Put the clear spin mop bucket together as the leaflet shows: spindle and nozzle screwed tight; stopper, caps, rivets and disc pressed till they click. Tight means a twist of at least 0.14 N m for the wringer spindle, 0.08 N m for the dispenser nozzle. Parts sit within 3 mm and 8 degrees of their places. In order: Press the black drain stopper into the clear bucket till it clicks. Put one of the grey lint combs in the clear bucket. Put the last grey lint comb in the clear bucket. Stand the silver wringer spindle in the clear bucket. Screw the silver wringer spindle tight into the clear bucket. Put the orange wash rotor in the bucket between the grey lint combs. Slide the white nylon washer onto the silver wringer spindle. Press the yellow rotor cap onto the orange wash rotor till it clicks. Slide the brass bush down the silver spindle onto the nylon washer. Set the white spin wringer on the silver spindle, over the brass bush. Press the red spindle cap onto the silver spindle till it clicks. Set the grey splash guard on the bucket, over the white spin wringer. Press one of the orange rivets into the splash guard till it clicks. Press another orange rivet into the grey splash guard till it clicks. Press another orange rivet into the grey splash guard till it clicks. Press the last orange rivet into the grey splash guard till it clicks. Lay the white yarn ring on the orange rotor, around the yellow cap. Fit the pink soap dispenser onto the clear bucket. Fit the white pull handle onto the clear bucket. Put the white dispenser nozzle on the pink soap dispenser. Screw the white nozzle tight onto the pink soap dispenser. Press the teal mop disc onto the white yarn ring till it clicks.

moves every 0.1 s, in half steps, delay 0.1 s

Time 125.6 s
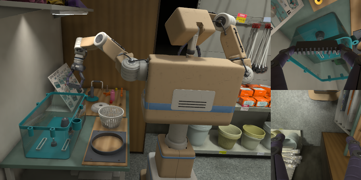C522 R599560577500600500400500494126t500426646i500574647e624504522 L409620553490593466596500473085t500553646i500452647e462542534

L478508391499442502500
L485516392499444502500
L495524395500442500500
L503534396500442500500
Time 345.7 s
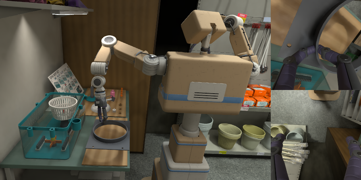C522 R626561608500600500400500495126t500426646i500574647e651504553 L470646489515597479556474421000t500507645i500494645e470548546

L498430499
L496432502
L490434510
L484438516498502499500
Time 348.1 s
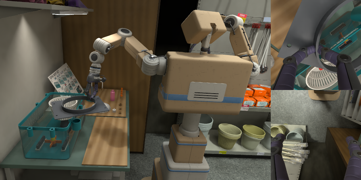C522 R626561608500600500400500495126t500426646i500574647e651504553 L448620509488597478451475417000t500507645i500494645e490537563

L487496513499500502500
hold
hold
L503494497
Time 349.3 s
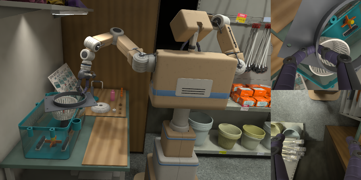C522 R611561621501600499400501494126t500426646i500574647e637505565 L430621524488597478450475417000t500507645i500494645e477537575

hold
hold
hold
hold
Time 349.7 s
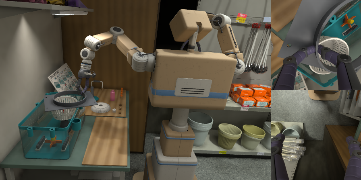C522 R613560620500600500400500495126t500426646i500574647e637504566 L431619524487597479450475417000t500507645i500494645e475536577

hold
hold
hold
hold
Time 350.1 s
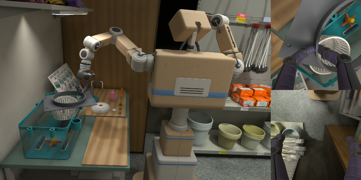C522 R611561621500600500400500495126t500426646i500574647e636504566 L430620524488597478450475417000t500507645i500494645e475537577

hold
L495492506499510502500
L487488515499520502500
L481490520499528502500
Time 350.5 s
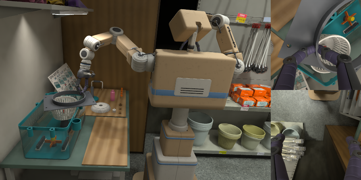C522 R612561621500600500400500495126t500426646i500574647e636504566 L430620525487597479448475418000t500507645i500494645e475537577

L478496523499534502500
L476500527502536501500
L476502527502536501500
L483508520500526503500
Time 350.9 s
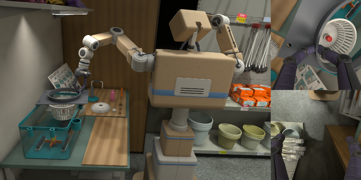C522 R612561621500600500400500495126t500426646i500574647e636504566 L424620531482597483429475434000t500507645i500494645e476537577

L491514511499516502500
L497508503499508502500
Lt500466475i500543465
hold
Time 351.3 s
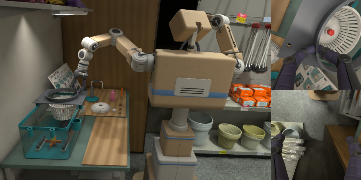C522 R612561621500600500400500495126t500426646i500574647e636504566 L421622533480597485422474443000t500507645i500494645e475539578

hold
L504498498
L503504497502500501500
L503506497
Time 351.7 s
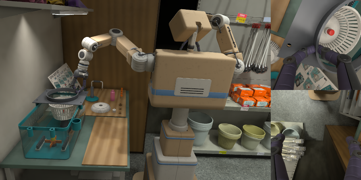C522 R612560621500600500400500495126t500426646i500574647e636504566 L422623534479597485422474443000t500507645i500494645e475539578

L503508497
L504508498
L503506500
L501504498504500495500
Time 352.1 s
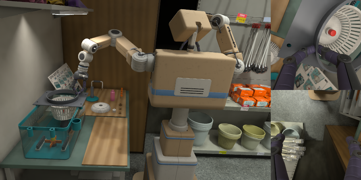C522 R612560621500600500400500495126t500426646i500574647e636504566 L422625533479597485422475443000t500507645i500494645e474540578

L501500496509500489500
L499498494513500485500
L499496494513500485500
L501496496509500489500
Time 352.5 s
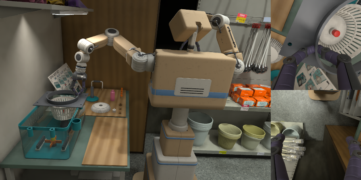C522 R612560621500600500400500495126t500426646i500574647e636504566 L421626533488599492420486441000t500507645i500494645e469539573

hold
hold
L503496500500500500500
hold
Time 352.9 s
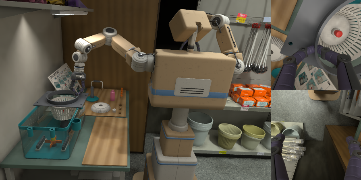C522 R612561621500600500400500495126t500426646i500574647e636504566 L422626533491599495420490441000t500507645i500494645e467537569

L501496496
hold
hold
L501496498
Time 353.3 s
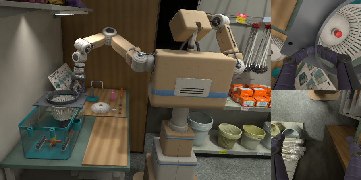C522 R612561621500600500400500495126t500426646i500574647e636504566 L421626533491599495420490441000t500506645i500494645e466538569

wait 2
Lt500471480i500539472
Lt500487493i500518491
Lt500501500i500499500
Lt500503500i500498500
Lt500504500i500496500
Lt500506500i500494500
Li500494500
Li500496501
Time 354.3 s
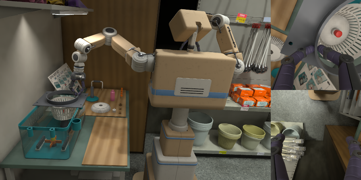C522 R612561621500600500400500495126t500426646i500574647e636504566 L421626533491599495420490441006t500512645i500489646e466537569

hold
L503476500t500500501
L506450502
L521454525501512498500
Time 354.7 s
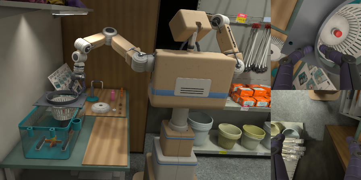C522 R611561621500600500400500495126t500426646i500574647e636504566 L421624533491599495420490441013t500515646i500485647e467537569

L536474553501524498500
L544490572500532497500
L546494577500534497500e556492539
L543496567503530497500e552482525
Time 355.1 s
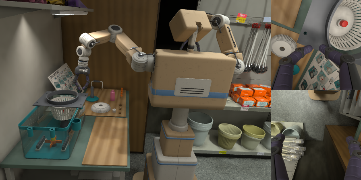C522 R612561621500600500400500495126t500426646i500574647e636504566 L427618543491600496412491453013t500515646i500485647e476533575

L538496555503526497500e543484517
L525498533501516498500
hold
L502498501500502500500
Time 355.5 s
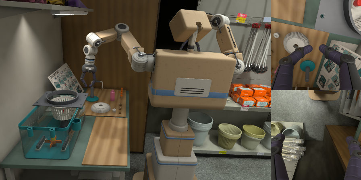C522 R612560621500600500400500494126t500426646i500574647e636504566 L434618555492600498405492470013t500515646i500485647e485531580

L501496498
hold
B505496500
B514488500
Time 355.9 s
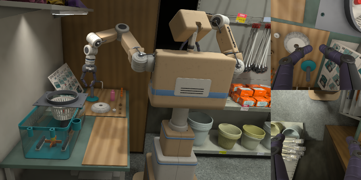C522 R611560621500600500400500495126t500426646i500574647e636504566 L434618556492600498405492471013t500515646i500485647e485531580

B524480501
L509494505500500500500 B529475501
B531473501
B526477500
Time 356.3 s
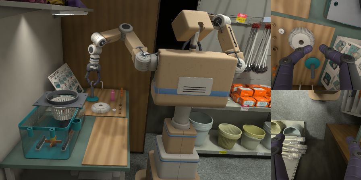C522 R619561630500600500400500494126t500426646i500574647e643504576 L441618565493600498405492470013t500515646i500485647e493531589

B518485500
hold
L495500491
hold
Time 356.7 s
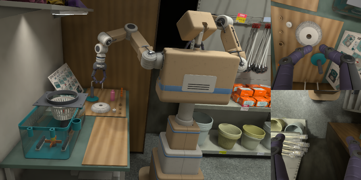C522 R625561639500600500400500494126t500426646i500574647e649504583 L448618573493600498405492470013t500515646i500485647e497531596

hold
hold
hold
hold
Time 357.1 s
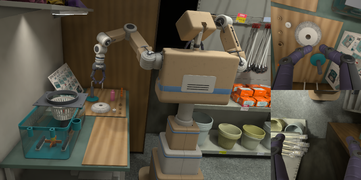C522 R624561638500600500400500494126t500426646i500574647e649504584 L447618573493600498405493470013t500515646i500485647e498531597

hold
L514500517500508500500t500509500i500492500
L528506541500518500500
R506500499 L542518563501526498500i500493500
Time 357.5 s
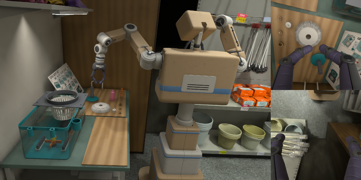C522 R624560638500600500400500494126t500426646i500574647e649504583 L448619574493600499404493472016t500517646i500484647e499531598

L549528576500532497500
L551532583500534497500
L551532583500534497500
L552532582503534497500
